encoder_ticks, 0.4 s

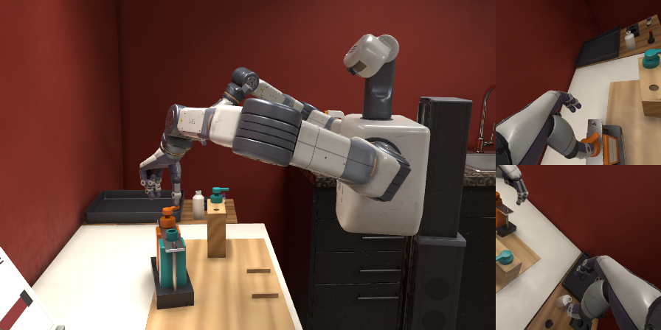R joints 101 66 -72 111 -91 81 -154, 518 -266 1089, 0 0 -100, 93 37 0, 52, tips 15 13 125, 24 80 126, 7 80 125, -10 40 66, -22 39 59. L joints 118 47 -110 106 95 -51 22, 563 134 1006, 0 0 -100, -79 61 0, 71, tips 16 -4 125, 24 -89 125, 7 -90 125, -10 -40 66, -22 -39 60. Torso joints 610. Base. Camera 233 1191 1317, 12 -97 -20, -99 -12 2
3202,2794,1226,3312,1012,2967,296,52,15,13,125,24,80,126,7,80,125,-10,40,66,-22,39,59,3388,2585,795,3256,3123,1470,2303,71,16,-4,125,24,-89,125,7,-90,125,-10,-40,66,-22,-39,60,610,0,0,2048

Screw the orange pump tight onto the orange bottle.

3202,2794,1226,3311,1012,2966,295,52,15,14,125,24,80,126,6,80,125,-10,40,66,-21,39,59,3406,2650,782,3296,3133,1462,2270,70,15,-4,125,24,-89,125,7,-90,125,-10,-40,66,-22,-39,59,610,0,0,2048
